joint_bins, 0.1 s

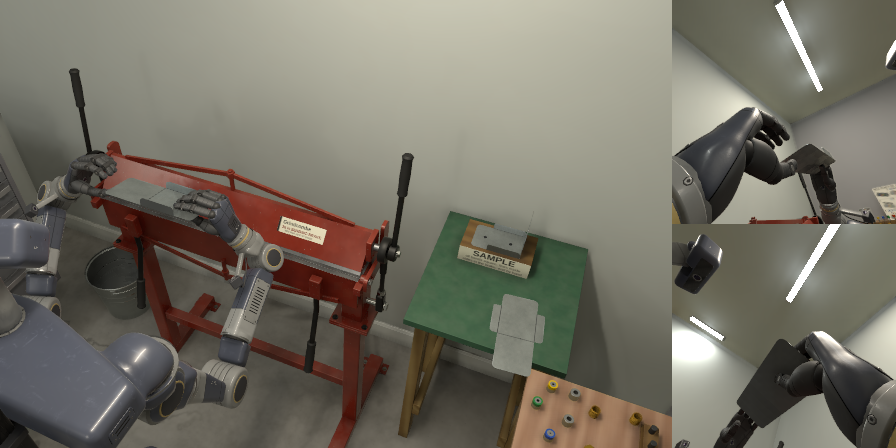R joints 3 39 -8 73 147 -81 -80, 464 -30 1068, -17 95 26, -11 -28 95, 0, tips 16 41 124, 21 53 125, 5 49 125, -13 42 119, -28 47 109. L joints 28 40 -6 80 135 -84 -46, 466 176 1066, -5 -100 2, -15 -1 -99, 32, tips 15 -24 124, 21 -71 125, 4 -70 125, -12 -69 122, -28 -72 109. Torso joints 407. Base. Camera -290 -723 1945, 66 28 -69, 39 -92 0

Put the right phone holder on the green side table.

128 128 128 128 128 128 128 0 128 128 128 128 128 128 128 128 128 128 128 128 128 128 128 125 124 127 133 125 134 129 65 128 128 128 128 129 128 128 130 128 128 130 128 128 129 128 128 128 128 128
